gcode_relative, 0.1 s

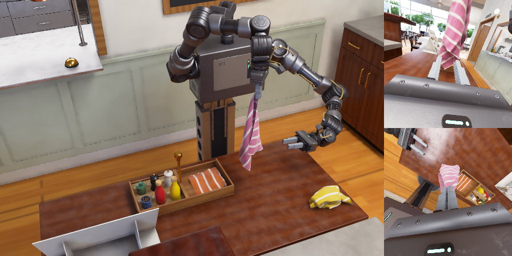R 512 -65 464, 0 0 -100, 75 -66 0, 2. L 513 96 174, 2 -99 14, -100 -2 0, 31. Base. Camera 1726 -731 1272, -78 25 -57, 33 94 -4

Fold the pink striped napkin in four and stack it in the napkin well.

T1 G91 G1 X0.6 Y-0.6 Z0.6 A0.2 B0.1 C-3.4 S4.0
T2 G91 G1 X0.3 Y-1.8 Z0.9
